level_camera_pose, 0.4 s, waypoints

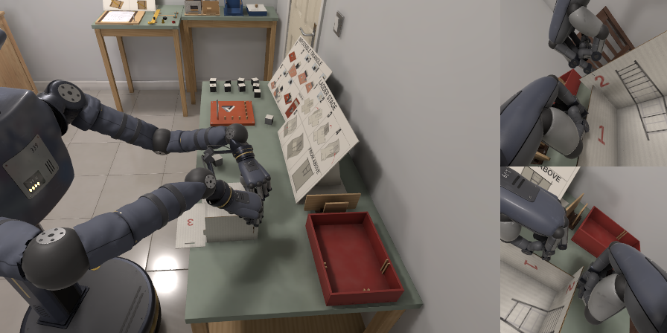R 18 694 569, 7 99 11, 99 -9 14, 0, tips 21 44 81, 17 48 125, 6 43 74, -10 40 66, -22 39 60. L 37 723 647, 17 93 -33, -40 37 84, 0, tips 21 -44 80, 17 -48 124, 6 -44 74, -10 -40 66, -22 -39 60. Base. Camera 1627, 2 66 75, 100 -3 0
R505673392507599511599491514000t500500500i500500500m500500500r500500500l500500500 L509681412517593467460537584000t500500500i500500500m500500500r500500500l500500500 B500500500

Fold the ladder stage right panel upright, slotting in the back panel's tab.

R505668391511599511599488512000i499502500m500500501l500500501 L509684412516593466460537584000t500503504i500501500l500500501 B500500501
